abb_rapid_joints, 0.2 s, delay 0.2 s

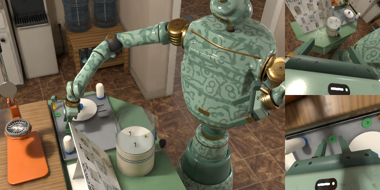R joints 67 59 -90 65 89 -61 -118, 522 -528 63, 26 -17 -95, -52 -85 1, 41. L joints 58 78 -25 135 -86 81 -35, 333 200 440, 26 -70 -66, -94 -35 0, 110. Torso joints 445. Base. Camera 1227 512 1266, -59 -48 -65, -64 77 2
T_ROB_R: MoveAbsJ [67.4,58.8,-89.8,64.7,88.6,-60.6,-117.8], vmax, fine, tool0;
T_ROB_R: g_MoveTo 40.7;
T_ROB_L: MoveAbsJ [58.3,78.1,-25.2,134.9,-85.6,81.5,-35.3], vmax, fine, tool0;
T_ROB_L: g_MoveTo 110.0;
Set_torso [444.9];
Set_base [0.0,0.0,0.0];

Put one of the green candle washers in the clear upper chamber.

T_ROB_R: MoveAbsJ [66.1,57.1,-89.8,62.7,87.9,-58.9,-118.4], vmax, fine, tool0;
T_ROB_L: MoveAbsJ [58.3,78.0,-25.3,134.9,-85.7,81.5,-35.4], vmax, fine, tool0;
Set_base [0.2,-0.1,0.0];
